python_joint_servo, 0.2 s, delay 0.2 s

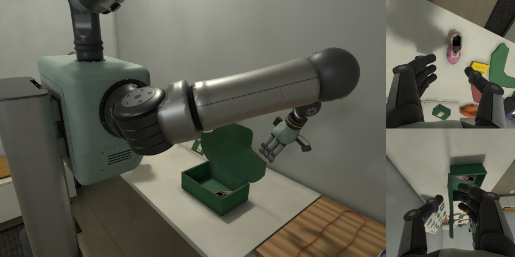R joints 113 40 -123 88 -51 34 -37, 608 -184 264, 1 42 -91, -100 -3 -2, 29, tips 0 -24 145, 23 23 146, 0 23 146, -23 23 146. L joints 99 77 -116 113 -80 -10 51, 395 468 135, -4 14 -99, -26 95 15, 58, tips 0 38 145, 23 -37 146, 0 -37 147, -23 -36 146. Torso joints 808. Base. Camera -161 -653 702, 59 71 -38, 78 -63 2
right.servo_j([1.969, 0.698, -2.154, 1.529, -0.883, 0.589, -0.642])
right.gripper.move(0.029)
right.move_thumb(0.000, -0.024, 0.145)
right.move_index(0.023, 0.023, 0.146)
right.move_middle(0.000, 0.023, 0.146)
right.move_ring(-0.023, 0.023, 0.146)
left.servo_j([1.732, 1.339, -2.026, 1.968, -1.397, -0.173, 0.895])
left.gripper.move(0.058)
left.move_thumb(0.000, 0.038, 0.145)
left.move_index(0.023, -0.037, 0.146)
left.move_middle(0.000, -0.037, 0.147)
left.move_ring(-0.023, -0.036, 0.146)
torso.move(0.808)
base.move(0.000, 0.000, 0.000)

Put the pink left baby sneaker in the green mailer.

right.servo_j([1.965, 0.697, -2.155, 1.528, -0.880, 0.587, -0.643])
right.gripper.move(0.030)
right.move_thumb(0.000, -0.025, 0.145)
right.move_ring(-0.023, 0.023, 0.147)
left.servo_j([1.690, 1.358, -2.074, 1.905, -1.320, -0.216, 0.825])
left.gripper.move(0.057)
left.move_index(0.023, -0.036, 0.146)
torso.move(0.810)
